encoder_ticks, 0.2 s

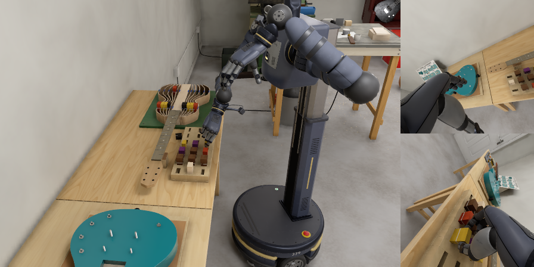R joints 33 13 -70 105 11 -67 -1, 442 89 66, 40 -14 -91, 34 94 0, 14, tips 15 26 124, 16 68 125, 7 43 69, -10 40 61, -21 39 55. L joints 97 88 -55 123 92 -94 34, 399 382 463, 0 0 -100, -100 0 0, 96, tips 15 12 123, 21 -106 124, 4 -106 125, -13 -107 122, -28 -104 102. Torso joints 792. Base. Camera 739 1315 877, -18 -84 -52, -97 23 -3
2424,2194,1251,3244,2177,1288,2037,14,15,26,124,16,68,125,7,43,69,-10,40,61,-21,39,55,3150,3051,1417,3443,3092,976,2436,96,15,12,123,21,-106,124,4,-106,125,-13,-107,122,-28,-104,102,792,0,0,2048

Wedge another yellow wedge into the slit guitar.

2462,2192,1270,3305,2217,1211,2038,0,17,44,120,18,51,121,7,43,67,-10,40,59,-21,39,54,3150,3052,1416,3443,3091,977,2436,96,15,12,123,21,-106,124,4,-106,125,-13,-107,122,-28,-104,102,793,0,0,2048
